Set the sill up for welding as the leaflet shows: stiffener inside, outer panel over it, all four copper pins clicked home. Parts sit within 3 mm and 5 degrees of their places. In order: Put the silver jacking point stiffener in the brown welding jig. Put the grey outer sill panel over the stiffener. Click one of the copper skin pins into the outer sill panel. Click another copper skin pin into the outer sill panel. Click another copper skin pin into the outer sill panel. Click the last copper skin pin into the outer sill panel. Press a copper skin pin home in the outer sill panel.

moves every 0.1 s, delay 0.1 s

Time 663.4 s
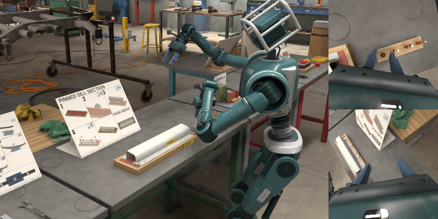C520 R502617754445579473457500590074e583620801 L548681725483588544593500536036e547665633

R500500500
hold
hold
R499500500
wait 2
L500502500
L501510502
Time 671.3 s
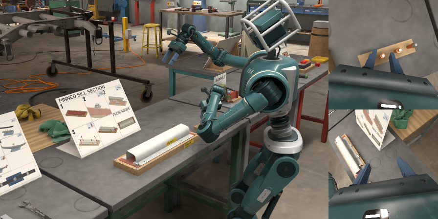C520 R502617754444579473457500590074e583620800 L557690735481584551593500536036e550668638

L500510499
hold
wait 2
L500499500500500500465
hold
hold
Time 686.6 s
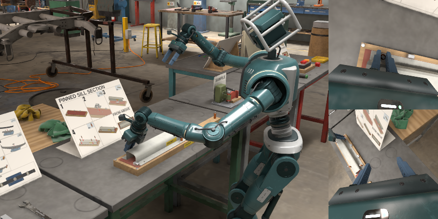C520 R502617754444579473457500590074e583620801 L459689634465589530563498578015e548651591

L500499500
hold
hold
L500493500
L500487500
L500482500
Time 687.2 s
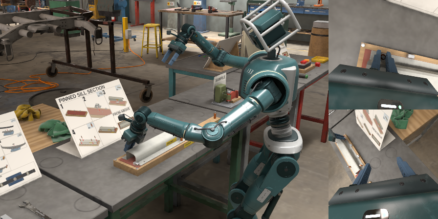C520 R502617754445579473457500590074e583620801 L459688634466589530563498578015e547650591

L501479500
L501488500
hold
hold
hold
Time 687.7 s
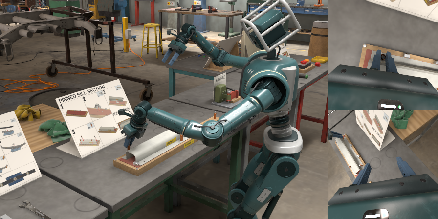C520 R502617754444579473457500590074e583620801 L459683634465589530563498578015e547648590

hold
hold
L500501500
L500502500
hold
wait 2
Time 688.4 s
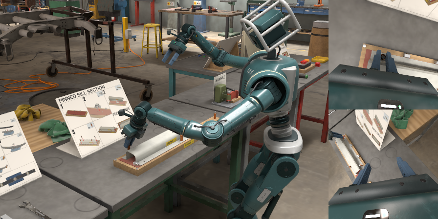C520 R502617754444579473457500590074e583620801 L459683634466589530563498578015e547649591

L500504500501500501500
L500509500
L500512499501500501500
L500511500
L500511500
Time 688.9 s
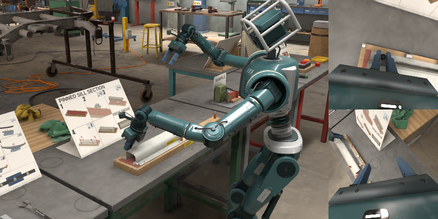C520 R502617754444579473457500590074e583620801 L459686634464588532563498578015e548650590

L500514500
L500516500
L500519500
L500517500
L500515500
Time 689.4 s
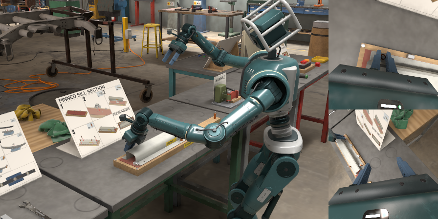C520 R503617754444579473457500590074e583620801 L459689634463587532563498578015e549652590

L500512500
L500509500
L500505500
L500502500
L500501500
hold
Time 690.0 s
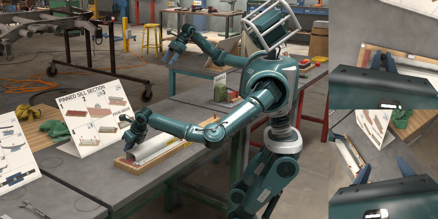C520 R502617754444579473457500590074e583620801 L459689634464588532563498578015e548651590

hold
L501505500
L501509500
hold
hold
L500505500
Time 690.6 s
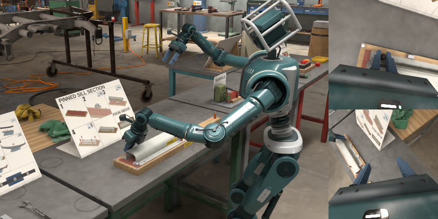C520 R503617754444579473457500590074e583620801 L459689634463587532563498578015e549651590

L500501500
hold
L501500500
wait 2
L500505500
L500508500
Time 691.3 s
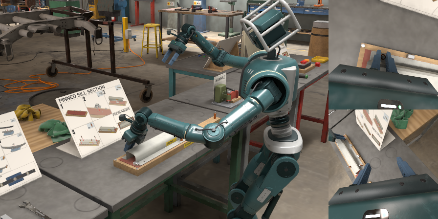C520 R502617754444579473457500590074e583620801 L459689634464588531563498578015e548651590

L500509500
hold
L500505500
L500501500
hold
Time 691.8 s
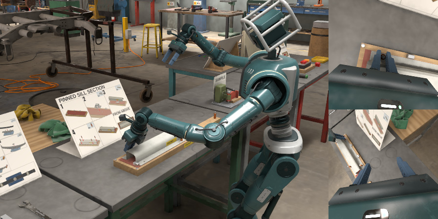C520 R502617754444579473457500590074e583620801 L459689634464588532563498578015e548651590

L501500500
hold
hold
L500499500
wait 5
L501498500500500500521
hold
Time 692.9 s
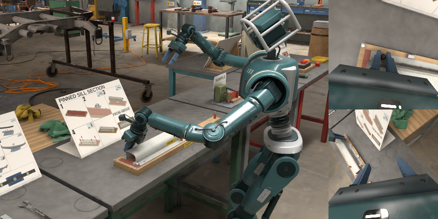C520 R502617754444579473457500590074e583620801 L459689634464588531563498578015e548651590

hold
hold
L499501500
hold
L500498501
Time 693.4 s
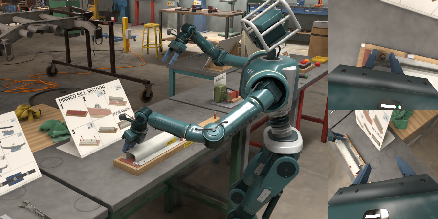C520 R502617754444579473457500590074e583620801 L459688634464588531563498578036e548651590

L503486503
L507475507500501500500
L518475519500504500500
L530483532501507500500e505506496
L538493541501509500500
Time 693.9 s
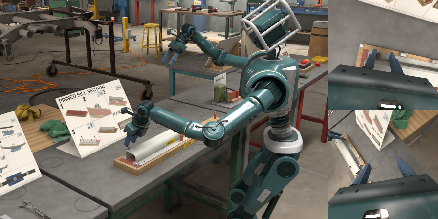C520 R502617754444579473457500590074e583620801 L464679640465588533566498575036e549650588

L540499543500509500500
L541501544500509500500
L541502544501510500500
L541501544501510500500
L541501544501509500500
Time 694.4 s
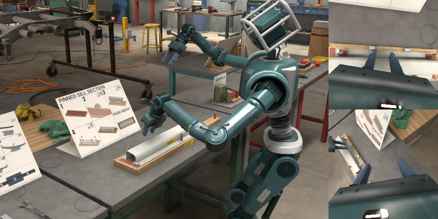C520 R502617754444579473457500590074e583620800 L485678662470587539577498563036e551655589

L541501544501509501500
L541501544500510500500
L541501543500510500500
L541500544501509500500
L542501544501509500500e497512527
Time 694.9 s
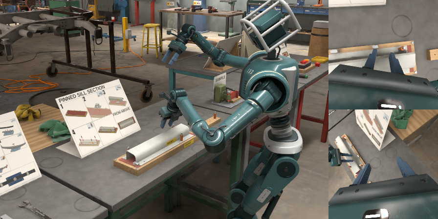C520 R502617754444579473457500590074e583620800 L507678685476586544587499550036e549660598

L541501543501509500500e497512530
L541501543501510501500
L540501543500509501500
L541500543500509500500
L542500543501509500500
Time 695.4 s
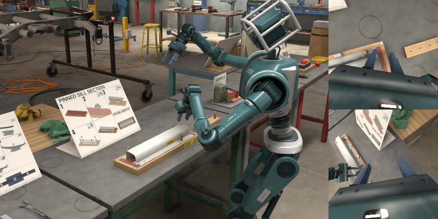C520 R502617754444579473457500590074e583620800 L528678707483586549594499535036e547664615

L541500543501510500500
L541500543501509500500
L541501543501509500500
L541501543501509501500
L541500543501510501500
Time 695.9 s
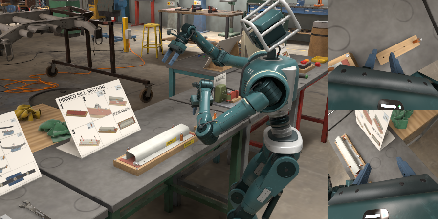C520 R502617754444579473457500590074e583620800 L550678730491585552598499519036e548666637

L541501542501509500500e511501542
L538505539501508500500e514502538
L534510535501508500500
L526518527501506500500
L518526518501504500500
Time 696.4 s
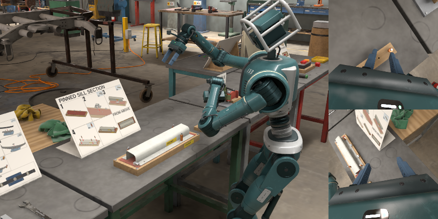C520 R502617754444579473457500590074e583620800 L570681750498584554600500503036e554666655

L510529509
L504527504
L500517501
L500507500500501500500
hold
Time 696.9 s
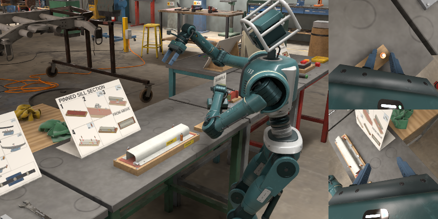C520 R502617754444579473457500590074e583620800 L574692754500584555600500501036e557670654

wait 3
L499499500
hold
L500499500
hold
hold
L500500500500500500465
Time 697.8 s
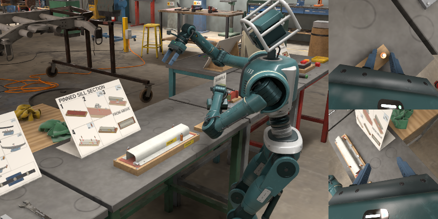C520 R502617754444579473457500590074e583620800 L574692754500584555600500500036e557669654

hold
hold
hold
hold
hold
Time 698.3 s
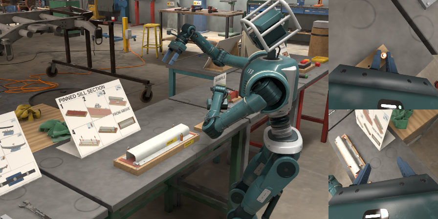C520 R502617754444579473457500590074e583620800 L574692754500584555600500500015e557669654

L500493500
L500479500
L499466499
L498459497500499500500
L492462488500497500500e492489502
